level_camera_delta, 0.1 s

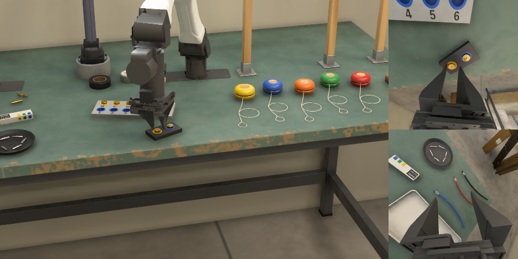R -616 642 1441, 38 72 -58, -30 -50 -81, 75. L -99 734 1398, -3 99 -11, 97 0 -26, 27. Camera 1565, -1 47 88, 100 1 0

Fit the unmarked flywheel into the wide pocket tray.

R500500500 L498500498499500501500
